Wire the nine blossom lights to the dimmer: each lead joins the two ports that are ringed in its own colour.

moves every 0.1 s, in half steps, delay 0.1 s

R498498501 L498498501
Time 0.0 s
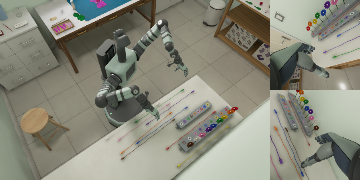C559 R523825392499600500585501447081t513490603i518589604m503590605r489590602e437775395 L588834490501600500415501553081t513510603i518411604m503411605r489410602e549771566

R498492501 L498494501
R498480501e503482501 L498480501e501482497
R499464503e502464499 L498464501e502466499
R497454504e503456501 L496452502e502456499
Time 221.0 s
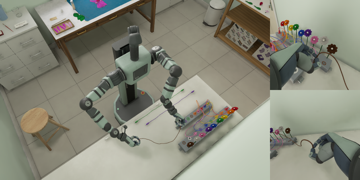C559 R499858353580550533537500407000t514530591i516545592m506537556r492535549e407796400 L578857374499549413400496499000t514470590i516455592m506463556r491464550e565784456

R534526487498482501500 L533532424498492505500t501494497i501506497m500500498
R532526488498484501500 L527540439499494503500t501493497i501507496
R527522491500486500500 L516544458r500499499
R521518493500488500500 L508544471m500499499e477584494
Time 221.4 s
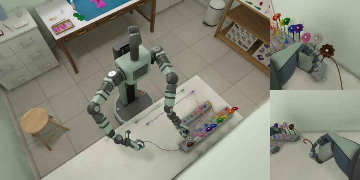C559 R507865350575550544550500413000t514530591i516545592m506537556r492535549e421799392 L586865356503549413401493493000t514469590i516456592m506463554r491464548e559801451

R518512495497490499500 L504534487t501494497i501506497
R514510497498494501500 L503524496t501497498i501504498
R507504501500498500500 L501510502t501497499i501503499m500501501r500501501
Li501503498m500501502r500501502
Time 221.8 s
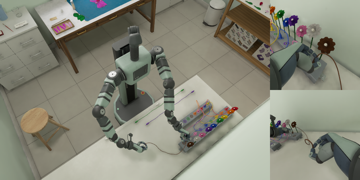C559 R511869348571550549557500418000t514530591i516545592m506537556r492535549e428804389 L587873351503549413401493492000t514469590i516456592m506462553r491464547e556814450

Lm500501502
Lm500500502
hold
L500498504
L499500503
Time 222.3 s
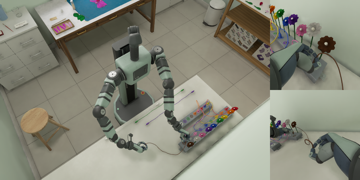C559 R511869348572550549557500418000t514530591i516545592m506537556r492535549e428804389 L587873352503549413401493492000t515469591i516455592m506463556r491464549e555815450

L496504502
L497508504
L498508505
L498506505
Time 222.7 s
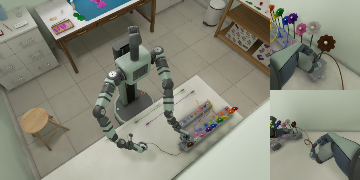C559 R511869348572550549557500418000t514530591i516545592m506537556r492535549e428804389 L587875351503549413401493492000t515469591i516455592m506463556r491464549e554817450

L500504504
L499504507
L497502508
L499500507
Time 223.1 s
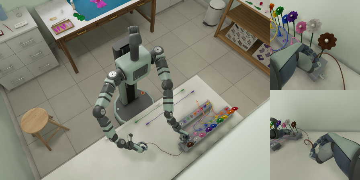C559 R511869348572550549557500418000t514530591i516545592m506537556r492535549e428804389 L587876351503549413401493492000t515469591i516455592m506463556r491464549e554818450

L500500509
L501500511
L502500508i500504498r500501501
L501502506
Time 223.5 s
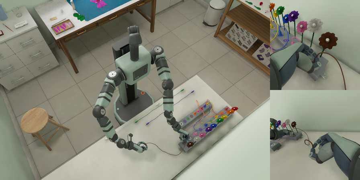C559 R511869348572550549557500418000t514530591i516545592m506537556r492535549e428804389 L587877352503549413401493492000t515469591i516455592m506463556r491464549e555817450

L498504505t500496498
L495504507t500495498i501505498m500500499r500499499
L496506509i501506497
L498506510t500494497m500500498r500499498
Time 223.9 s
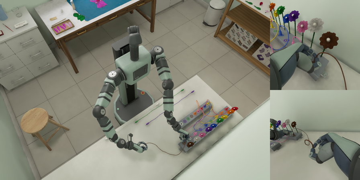C559 R511869348572550549557500418000t514530591i516545592m506537556r492535549e428804389 L587877352503549413401493492000t515469590i516455592m506463556r491465550e555817450

R501498502 Lt501493497i502507496
L498504505m500500498
hold
Lr500500499
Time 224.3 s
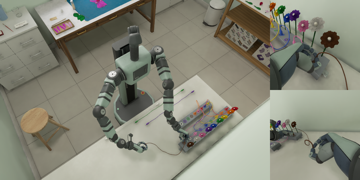C559 R511869348572550549557500418000t514530591i516545592m506537556r492535549e428804389 L586878353503549413401493492000t515469590i518456592m506463553r491464548e555817450

hold
L501500502
hold
L501508502
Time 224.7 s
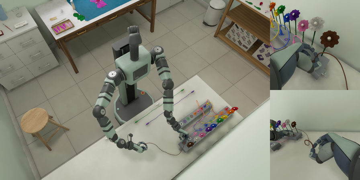C559 R511869348572550549557500418000t514530591i516545592m506537556r492535549e428804389 L586878353503549413401493492000t515469590i519456592m506463553r491464547e555817450

L499516503
L495526507
L494532510501500502500
L493536508
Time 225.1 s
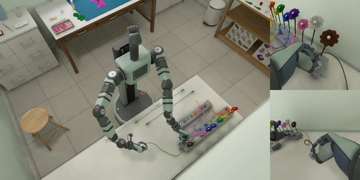C559 R511869348572550549557500418000t514530591i516545592m506537556r492535549e428804389 L586879352504548412401493492000t517469590i519456592m506463553r491464547e553821451

L491544509
L489546510
L489544510
L493534508e510508506
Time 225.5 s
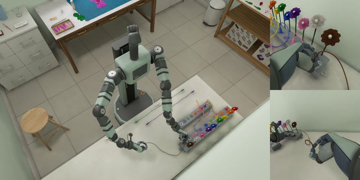C559 R511868349572550549557499418000t514530591i516545592m506537556r492535549e428804389 L586880353505546411401494492000t518468589i520455591m506463553r491464547e552824451

L495518507e522494502
L498508505
L500500504
L500498504
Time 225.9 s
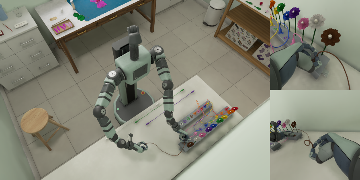C559 R511869348571550549557500418000t514530591i516545592m506537556r492535549e428805389 L587880353503548412401492492000t517468590i519455591m506463553r491464547e556821451

hold
hold
hold
R516494514 Li498507496
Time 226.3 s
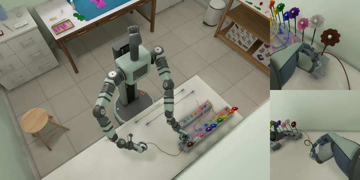C559 R511869348572550549557500418000t514530591i516545592m506537556r492535549e428804389 L587879353503548413401492492000t516468590i519455592m506463553r491464547e556820451

R534492527500502500500 L498498505t499496498i498504497m500500501r500500501
R552488540501506502500 L499494507t498503500i497497499m499500505r500501504
R566484549501508502500 L500490513t499508501i498490500m499501508r500502507
R573482554501508502500 L498482526t499510502i498489500m500499506r500500506
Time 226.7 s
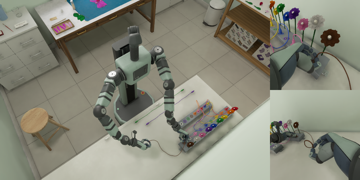C559 R520867354573550547554501416000t514530591i516545592m506537556r492535549e429801389 L586879353503549413401492492000t515470590i516453592m505463556r491465549e557819451

R575482558503508501500 L499468537t499507500m500500505r500501505
R575482558502508499500 L494450546
R577482557500508500500 L492434549t500501499
R577480557500508500500 L491426552502502499500
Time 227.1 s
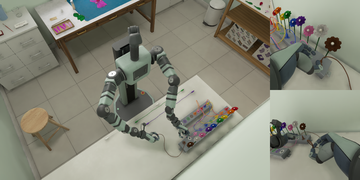C559 R536863366575549544549502413000t514530591i516545592m506537556r492535549e436796388 L586871361503548413401492492012t514478590i515443592m505463562r491466555e565807453

R577482557503508501500 L497430556502506499500
R577484557503508501500 L519450562504512498500
R577482557500508500500e561496500 L540474569505518497500
R577482557501508502500 L556492577506522495500
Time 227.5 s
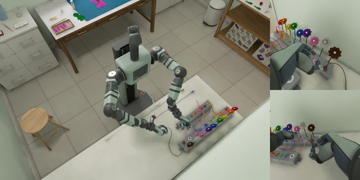C559 R553860378578549540544504410000t514530591i516545592m506537556r492535549e449793387 L587858373498550414400494499012t514478590i515443592m505463562r491467556e576790460

R577482557503508501500 L565500581508526494500
R577482557502508499500 L567502582509528495500
R574482556500508500500 L567502582509526495500
R574482556501508502500 L565500581506526495500
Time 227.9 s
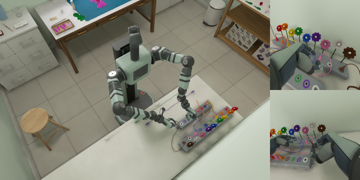C559 R571856390579549536538505408000t514530591i516545592m506537556r492535549e464791389 L602859391484556419402498517012t514478590i515443592m505463562r491467556e589779476

R574482556503508501500 L564498580506528495500
R574482556503508501500 L564500580506528495500
R574482556502508499500 L564500580506528495500
R574482556500510500500 L566500579508528494500
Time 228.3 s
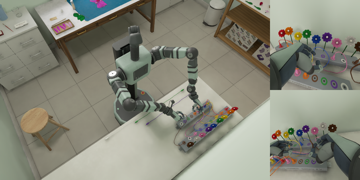C559 R588852402581549531533507406000t514530591i516545592m506537556r492535549e481789395 L616859409471561426407500537012t514478590i515443592m505463562r491467556e598775492

R572486553501510502500 L565500577508528494500
R566496545503506501500 L563500578506526495500
R557514531502506499500 L563502578508526494500
R542536512 L562504576508526494500
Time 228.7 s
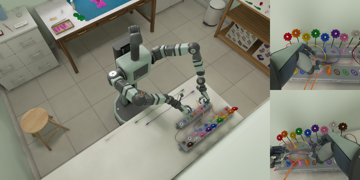C559 R604851413583549527527508404000t514530591i516545592m506537556r492535549e497792404 L631860427460567437416502555012t514478590i515443592m505463562r491467556e603777506

R531556500500502500500 L562508576508526494500
R521568493 L561516574506526495500
R515568494 L560522572507526496500
R508560498 L558526573509524495500
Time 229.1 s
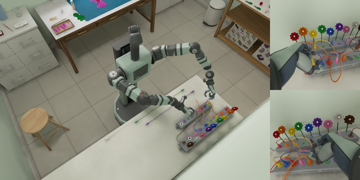C559 R611864413583549526525508404000t514530591i516545592m506537556r492535549e505802410 L645863444452572450429502571012t514478590i515443592m505463562r491467556e608785514

R504548500 L554524569506524495500
R500532500 L543518557504520495500
R497520499 L532512544504512495500
R495508498 L515502524503506496500
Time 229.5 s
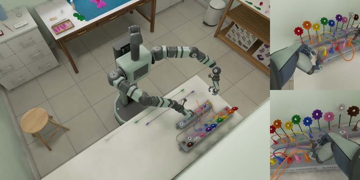C559 R613874413583549526525508404000t514530591i516545592m506537556r492535549e508810414 L657869458447576462442500581012t514478590i515443592m505463562r491467556e611804520

L500496509
R496498500
hold
hold
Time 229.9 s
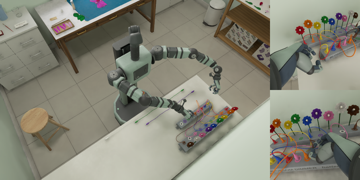C559 R612875413583549526525508404000t514530591i516545592m506537556r492535549e508811414 L659869460447577463443500582012t514478590i515443592m505463562r491467556e611810521

L496498500
R496498500
hold
R495496498
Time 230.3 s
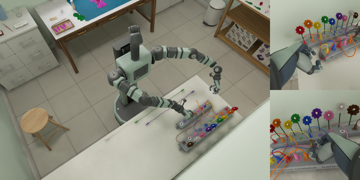C559 R612875413583549526525508404000t514530591i516545592m506537556r492535549e508811414 L659869460447577463443500582012t514478590i515443592m505463562r491467556e611810521

hold
hold
hold
R498500501496500509500
R498500501490500516500
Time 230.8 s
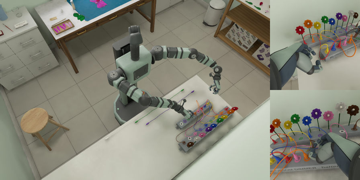C559 R612875412583549526525508404000t514530591i516545592m506537556r492535549e508811413 L659869460447577463443500582012t514478590i515443592m505463562r491467556e611810521

R496500502488500520500
R496502502490500519500
R497502499493500513500
R498504501497500504500
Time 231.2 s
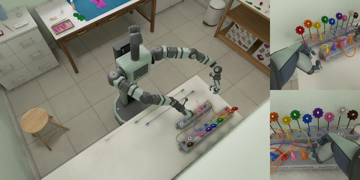C559 R612876412575562522525504403000t514530591i516545592m506537556r492535549e510809417 L659869460447576463443500582012t514478590i515443592m505463562r491467556e611810521

R498506501 L493496499
R496506502
hold
R495500503
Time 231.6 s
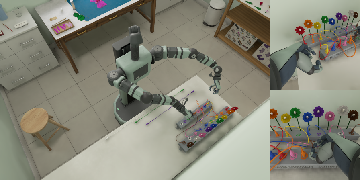C559 R612878412574564521525503403000t514530591i516545592m506537556r492535549e511810418 L659869460447577463443500582012t514478590i515443592m505463562r491467556e611810521

R494500501
R494500497
R496502497
R499502498
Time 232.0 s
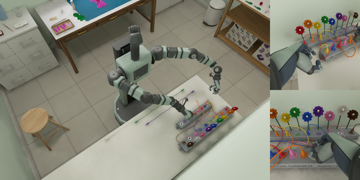C559 R612878412574564521525503403000t514530591i516545592m506537556r492535549e511810417 L659869460447576463443500582012t514478590i515443592m505463562r491467556e611810521

R498502501
R497502504
R495504503t500504498r500500501
R494506501t501505497i501495497
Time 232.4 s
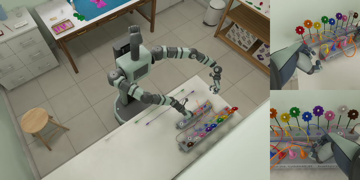C559 R612878412574563521525503403000t515530591i516545592m506537556r492535549e511810418 L659869460447577463443500582012t514478590i515443592m505463562r491467556e611810521

R495506498i501494497m500500499r500500499
R496504500t500506497i501494496m500500498
Rt500507497i501493496r500501498
Rt500508497m500500498
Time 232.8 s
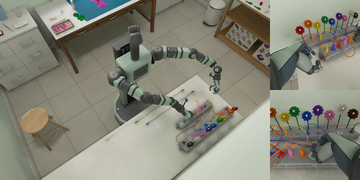C559 R611879412574563521525503403000t516529591i517544592m506538555r492535549e511811418 L659869460447577463443500582012t514478590i515443592m505463562r491467556e611810521

Rr500501499
hold
R498502501r500500499
R498508501
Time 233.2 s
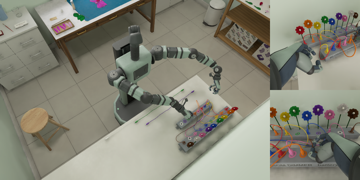C559 R611879413574564521525503403000t516530591i519544592m506538553r492536547e511811418 L659869460447577463443500582012t514478590i515443592m505463562r491467556e611810521

R496516502
R496522502
R495526503
R493530504
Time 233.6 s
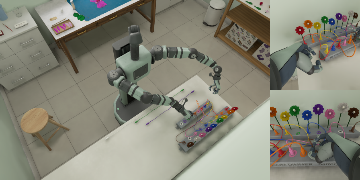C559 R612881413575563521524503403000t517530590i520544592m506538553r492536547e511812418 L658869460447577463443500582012t514478590i515443592m505463562r491467556e611810521

R492534506
R495530507
R495526507
R496518505
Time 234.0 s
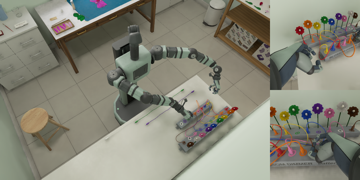C559 R611882413576562520524503403000t518531589i520545591m506538553r492536547e511813419 L658869460447577463443500582012t514478590i515443592m505463562r491467556e611810521

R498508501
R499502498
R499498498
hold
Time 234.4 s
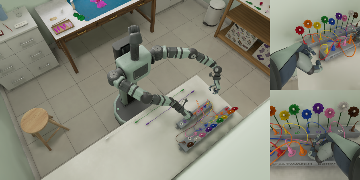C559 R611881413575563521524503403000t517530590i520544592m506538553r492536547e511812418 L658869460447577463443500582012t514478590i515443592m505463562r491467556e611810521

R497500499
hold
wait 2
Le499492507
Le500484513
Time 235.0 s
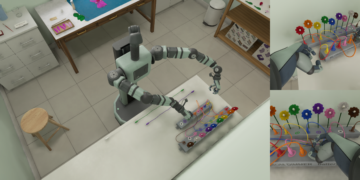C559 R612881413574563521525504403000t517530591i520544592m506538553r492536547e511812418 L659869460447577463443500582012t514478590i515443592m505463562r491467556e611810521

Le501486515
Le499490516
Le498494514
Rt499506497 L495496498
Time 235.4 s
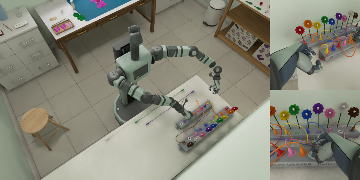C559 R612881412574563521525504403000t517530591i519544592m506538553r492536547e511812418 L658869460447576463443500582012t514478590i515443592m505463562r491467556e611806525

R498498501t498502498i497499498m500500503r500499503 L491496496504500495500e497482506
R496496500t498495500i495509500m500498506r500497506 L486496494506500490500e497468504
R491492500t498492501i496513500m500500506r500499505 L480492492507500487500
R485486497t499491502i498512500m500500505r500499505 L478492491511500486500
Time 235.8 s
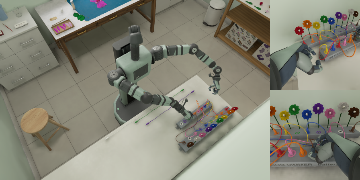C559 R612881412574564521525504403000t515529590i517546591m506537556r492535550e511812418 L657869459450579465443500582012t514478590i515443592m505463562r491467556e611801527

R474476493t499495500i499506500m500500504r500500504e484480474 L474492489513500482500
R463462494t500499499e475470465 L471492488514500479500
R456442498 L470490491514500479500
R454430503 L472492490515500481500
